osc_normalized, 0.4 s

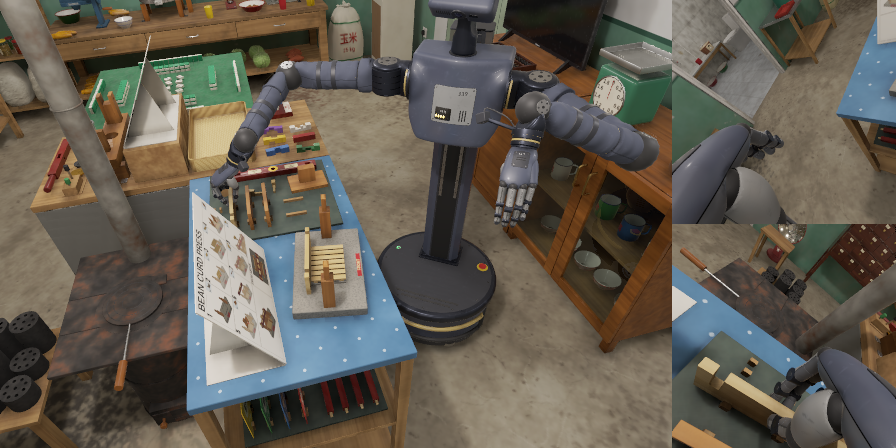R 495 -627 86, -4 6 -100, 56 -82 -7, 8, tips 15 32 125, 24 55 126, 6 55 125, -10 41 62, -21 40 56. L 520 199 297, 0 0 -100, -100 0 0, 96, tips 15 12 123, 21 -106 124, 4 -106 125, -13 -107 122, -28 -104 102. Base. Camera 1402 176 957, -68 -32 -65, -38 92 -5

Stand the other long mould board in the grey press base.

[0.084, 0.166, 0.344, -0.001, -0.003, 0.019, 1.00, 0.000, 0.000, 0.000, 0.000, 0.000, 0.000, 0.000, 0.000, 0.000, 0.001, 0.003, -0.018, -0.002, 0.000, -0.014, 0.000, 0.000, 0.000, 0.000, 0.000, 0.000, -1.00, 0.000, 0.000, 0.000, 0.000, 0.000, 0.000, 0.000, 0.000, 0.000, 0.000, 0.000, 0.000, 0.000, 0.000, 0.000, 0.000, 0.000, 0.000]
